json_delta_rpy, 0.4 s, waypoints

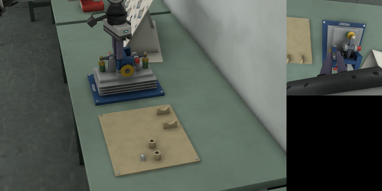R 743 130 1007, 0 0 -100, 4 100 0, 13. Base. Camera 82 -1002 1695, 47 69 -55, 83 -56 -1

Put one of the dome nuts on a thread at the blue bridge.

{"arm": {"position": {"x": 0.7, "y": -0.4, "z": -0.1}, "rotation": {"roll": -0.1, "pitch": -0.1, "yaw": -55.0}, "grip": 0.00}}
